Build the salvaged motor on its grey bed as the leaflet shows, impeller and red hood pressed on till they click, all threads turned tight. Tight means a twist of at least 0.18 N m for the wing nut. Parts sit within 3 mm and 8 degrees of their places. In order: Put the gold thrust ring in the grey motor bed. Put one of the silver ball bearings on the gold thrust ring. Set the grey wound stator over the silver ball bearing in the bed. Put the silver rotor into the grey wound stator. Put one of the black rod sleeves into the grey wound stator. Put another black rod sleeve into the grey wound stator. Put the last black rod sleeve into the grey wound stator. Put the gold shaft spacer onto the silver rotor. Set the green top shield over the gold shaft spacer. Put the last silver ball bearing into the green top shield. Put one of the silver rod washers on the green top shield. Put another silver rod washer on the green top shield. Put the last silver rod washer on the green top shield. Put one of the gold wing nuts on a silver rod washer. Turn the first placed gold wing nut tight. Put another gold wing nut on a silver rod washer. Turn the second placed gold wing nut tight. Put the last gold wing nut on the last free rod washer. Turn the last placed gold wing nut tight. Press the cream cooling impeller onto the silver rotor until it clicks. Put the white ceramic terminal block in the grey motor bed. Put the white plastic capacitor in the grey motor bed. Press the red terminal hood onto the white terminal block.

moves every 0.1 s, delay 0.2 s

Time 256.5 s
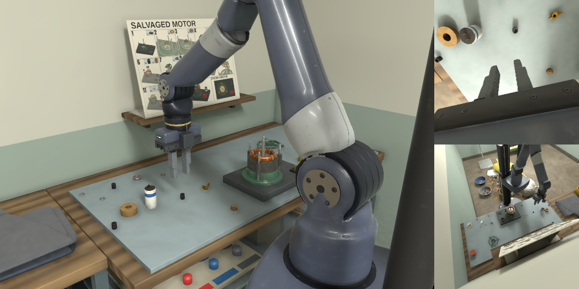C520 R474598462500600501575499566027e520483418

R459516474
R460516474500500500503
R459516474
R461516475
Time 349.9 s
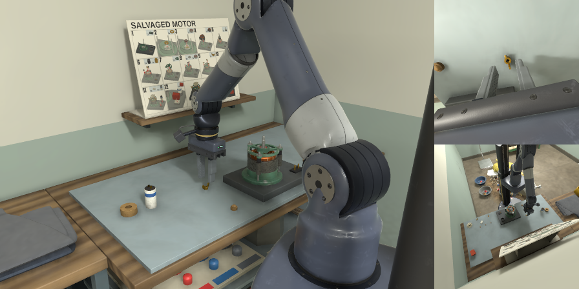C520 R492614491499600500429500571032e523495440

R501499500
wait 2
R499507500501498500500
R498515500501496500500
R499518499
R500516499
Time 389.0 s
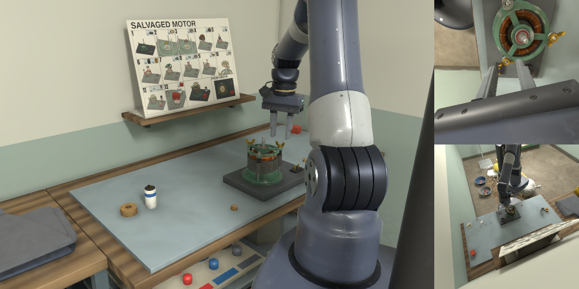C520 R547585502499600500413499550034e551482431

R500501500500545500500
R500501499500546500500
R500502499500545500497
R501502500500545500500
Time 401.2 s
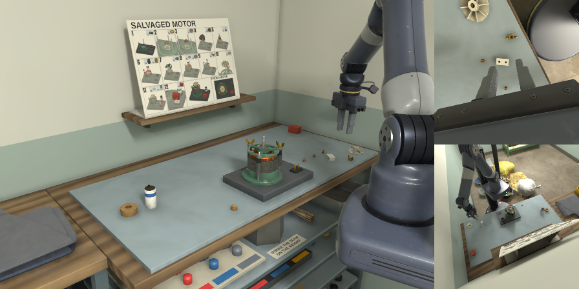C520 R611596546500600500549500413033e608484481

R506513498500467500500
R506513498500467500500
R506513498500467500500
R507513498500467500500
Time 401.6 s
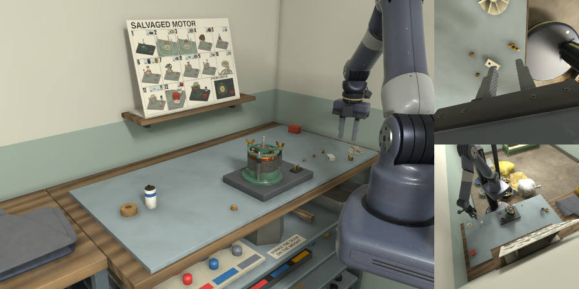C520 R614602545500600499585500447033e610487484

R507513498500467500500
R506513498500468501500
R505515498500471500500
R505515498501475500500
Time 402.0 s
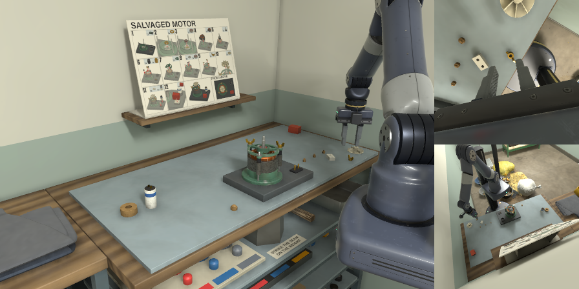C520 R617608545500600499600500493033e611489487

R503509499500485500500
hold
hold
hold
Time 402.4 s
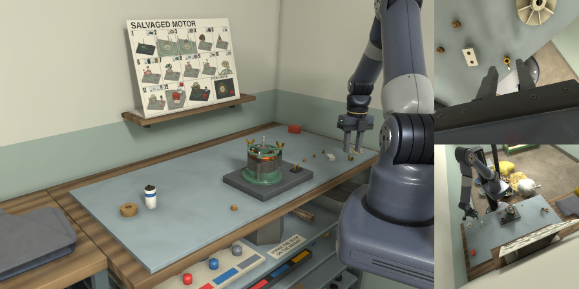C520 R619613545500600498597501523033e613491490

hold
R500507499501498500500
R500515499502497500500
R500518499
R500516499
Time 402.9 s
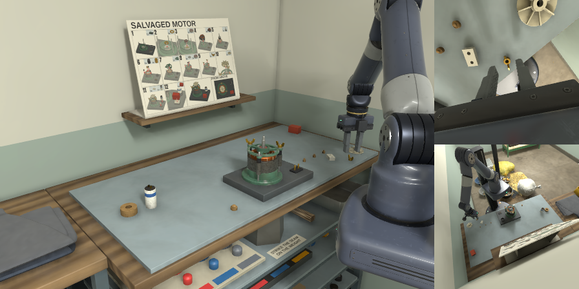C520 R619614545500600499597500524033e613492491

R500509499
R500503499
R500500499
R500500499501499500467
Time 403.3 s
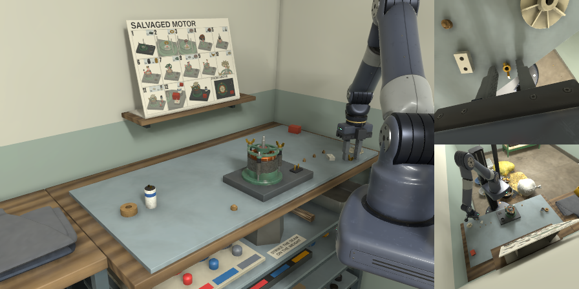C520 R619621545500600500597500526033e613495495

hold
R500499500500500500500
hold
hold
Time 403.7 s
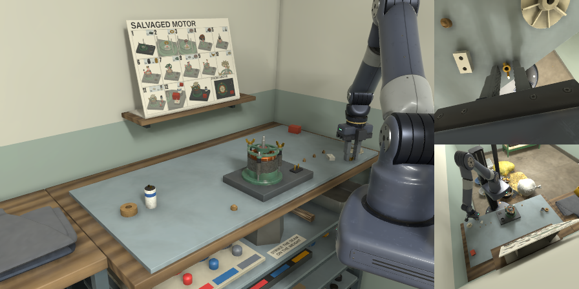C520 R619621544500600501596500527019e613495494

hold
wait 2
R489488492500497500500
R477476484500493500500
R468470478500490499500
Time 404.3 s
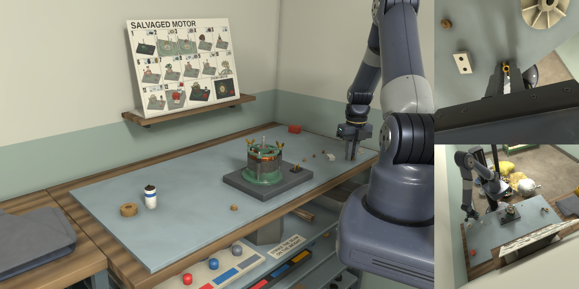C520 R619621545500600501597500526012e613495495

R463470476500488500500
R460469475500487500500
R461470474500487501500
R461470474499487501500
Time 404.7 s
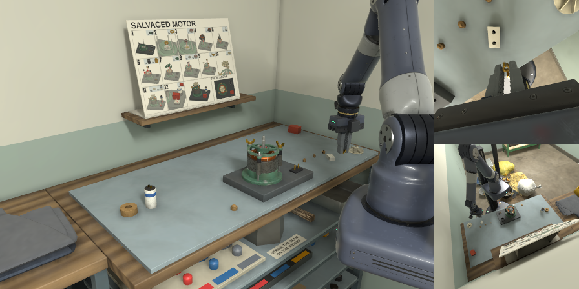C520 R606610536501600501592499539012e606486483

R461470474499488501500
R460470474499488500500
R460470474500487500500
R461470474500487501500
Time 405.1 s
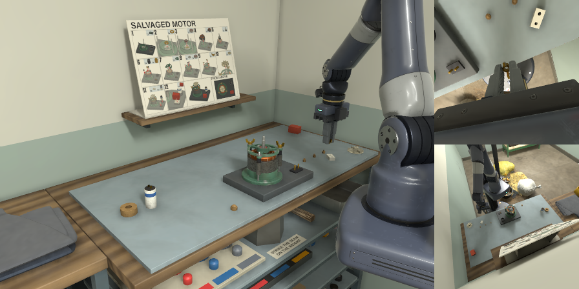C520 R589597525500600501583499556012e600478467

R461470474499487501500
R461470475499487501500
R460471475499487500500
R458474474499487500500
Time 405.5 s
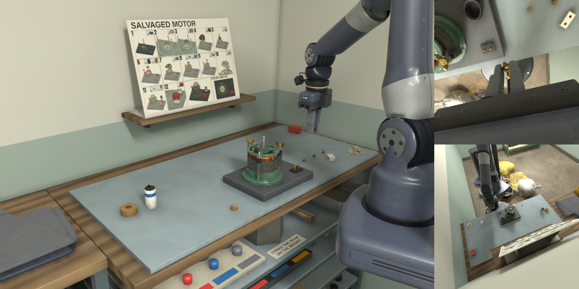C520 R572584514500600501571499571012e598474452

R458480473499487501500
R456493472499486501500
R455505471499486501500
R455516472500487501500
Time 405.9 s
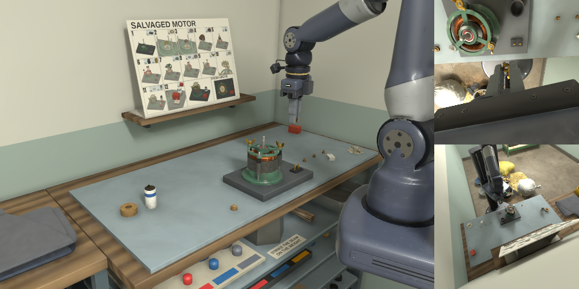C520 R555573503500600501555499583012e598473444

R459522474500488501500
R468524479499491501500
R479522486499494501500
R490514494500497500500
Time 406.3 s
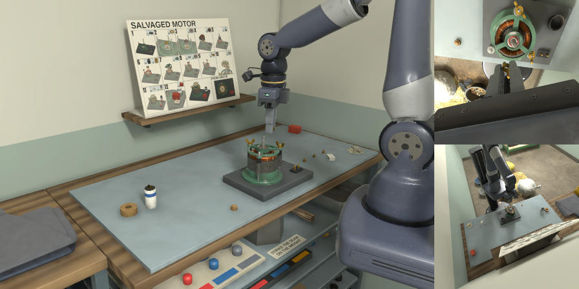C520 R536579491500600501538499593012e591474446

R497505499500499500500
hold
hold
hold
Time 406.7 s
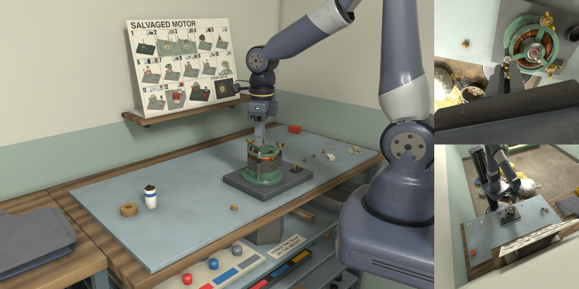C520 R530585487500600501532499595012e585475449

hold
R501505500
R502510500
R502511500
R501509501501500501500
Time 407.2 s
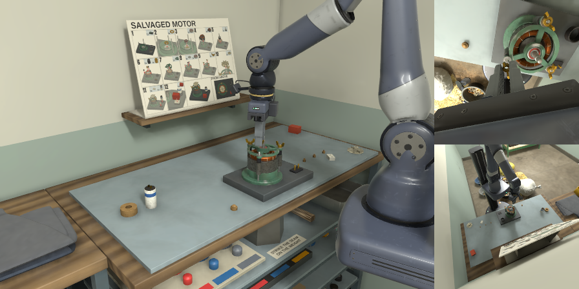C520 R530586487500600500532500595012e585476449

R501507501
R501506500
R501505500
R500505500
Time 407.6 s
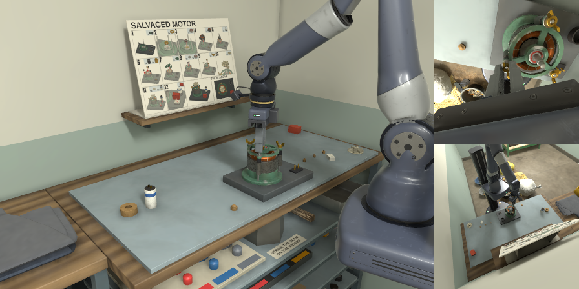C520 R530590487499600501532499595012e583476450

hold
hold
R500502500500524500500
R501502499500548500500
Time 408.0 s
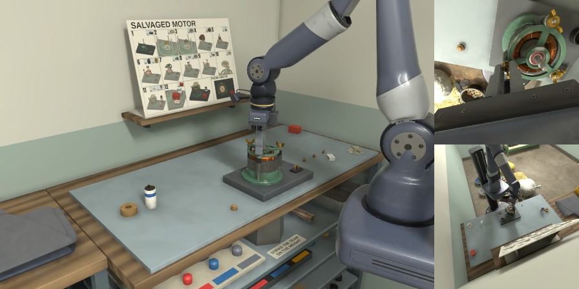C520 R530591487499600501532499595012e582477451

R501502499500557500500
R501502499499558500500
R501502499499560500500
R501502499499560499500
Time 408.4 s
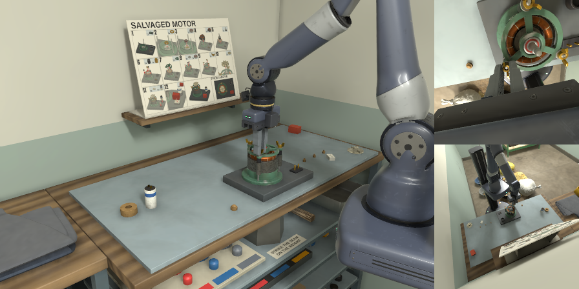C520 R530591487500600502577499563012e582477451

R501501499499559499500
R501501499500559499500
R501501499500558500500
R501501499499559500500
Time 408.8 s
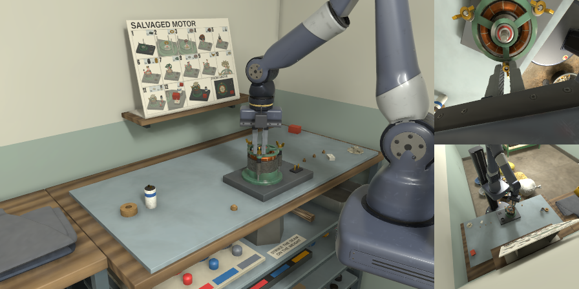C520 R530591487501600501598500480012e581477451

R501501499499558499500
R501501499499555499510
R501501499500535499507
R501500500500513500500
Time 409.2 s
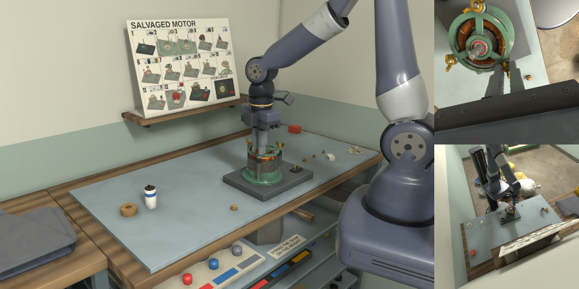C520 R530591487501600500548500413012e581477452

hold
R501498500
R501492500
R501486501500500500489
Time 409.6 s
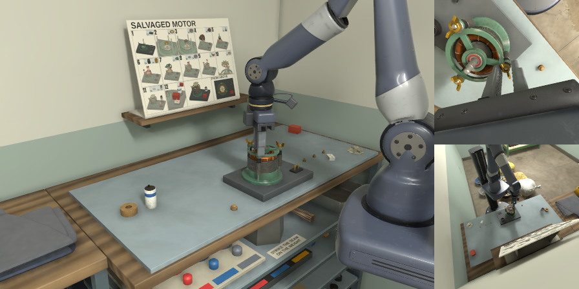C520 R530592487501600500519499402019e581477452

R498487505
R494493508500500500489
R493501508
R495507507
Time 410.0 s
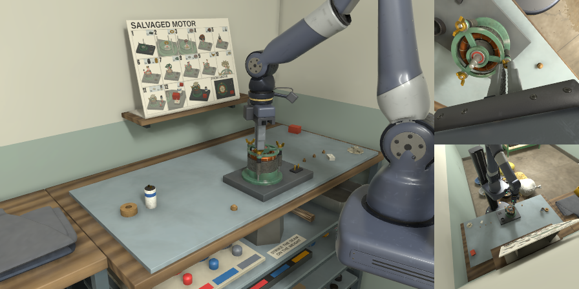C520 R530588488501600500519500402006e583476451

R498506504
hold
hold
R508500502500488500500
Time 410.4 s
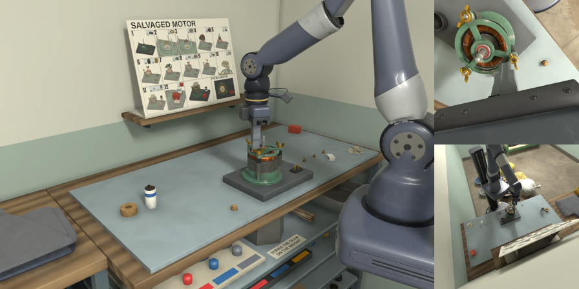C520 R527589491501600499519499402000e580478453

R515500504500477500500
R518499499500473501500
R516499492500473501500
R511500486500473500500
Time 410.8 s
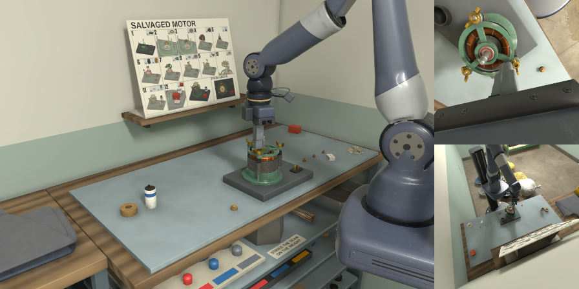C520 R530589491501600500536499407000e581477453

R506500481500473499500
R496500483500473500500
R489500486500474500500
R484500492500473500500
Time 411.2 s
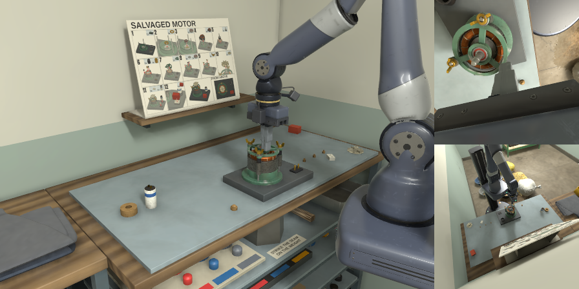C520 R535589486501600501570500428000e586475449

R482500499500473500500
R484500507499473500500
R487500514500474501500
R496500518500473501500
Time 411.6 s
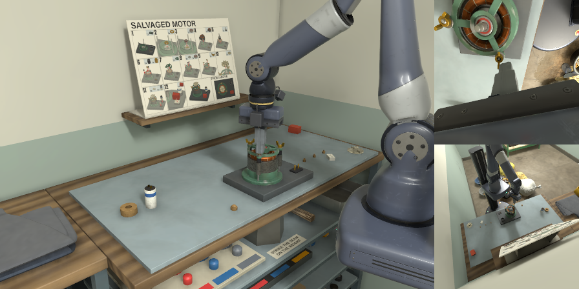C520 R529589483501600501592499462000e583476449

R503500519500473500500
R510500517500473500500
R516500510500474500500
R519499502500473501500
